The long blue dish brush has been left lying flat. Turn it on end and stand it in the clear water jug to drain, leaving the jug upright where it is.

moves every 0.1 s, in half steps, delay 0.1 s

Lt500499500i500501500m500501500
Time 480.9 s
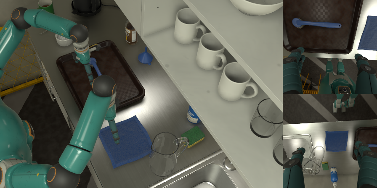C555 R480775410500600500453500588126t500425646i512574647m488574647e452747347 L448805495500600500547500412126t500575645i512426647m488426647e383761529

L499502506500496500500t500491500i500509500m500509500
L499504515497490501500t500488500i500512500m500512500
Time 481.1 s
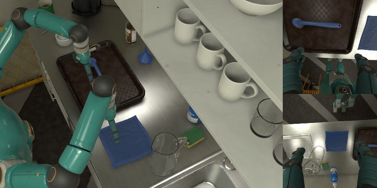C555 R480775410500600500453500588126t500425646i512574647m488574647e452747347 L448805495500600500547500412126t500574646i512427647m488427647e383761529

L501506525497484501500t500489500i500511500m500511500
L500508531497476501500t500491500i500511500m500511500
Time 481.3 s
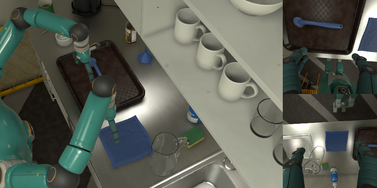C555 R480775410500600500453500588126t500425646i512574647m488574647e452747347 L448806497500600499551499414113t500566646i512436647m488436647e382761530

L500510536497470501500t500493500i500511500m500511500
L499510539495468502500t500494500i500511500m500511500
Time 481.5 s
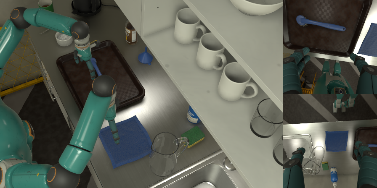C555 R480775410500600500453500588126t500425646i512574647m488574647e452747347 L448807501500600498560499420102t500561646i512441647m488441647e381762531

L498510541495466502500t500494500i500511500m500511500
L500512542495464502500t500494500i500511500m500511500
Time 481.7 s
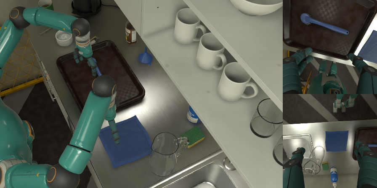C555 R480775410500600500453500588126t500425646i512574647m488574647e452747347 L447808505500600496569497428092t500557646i512448647m488448647e380763532

L500514542495464502500t500493500i500509500m500509500
L500514540497466501500t500492500i500504500m500504500
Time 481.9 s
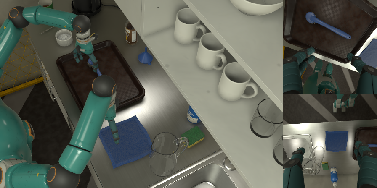C555 R480775410500600500453500588126t500425646i512574647m488574647e452747347 L447809510500600494579496438082t500554646i512454647m488454647e378764534

L500514540497466501500t500491500i500503500m500503500
L499514539495466502500t500498500i500501500m500501500
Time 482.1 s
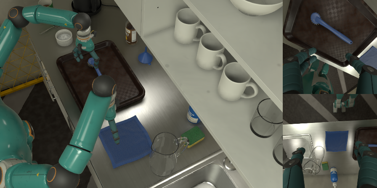C555 R480775410500600500453500588126t500425646i512574647m488574647e452747347 L448811514500600493586496449075t500549646i512457647m488457647e377765536

L499514539495466502500t500494499i500509499m500509499e487504509
L500514542495464502500t500499500i500501500m500501500e485502508
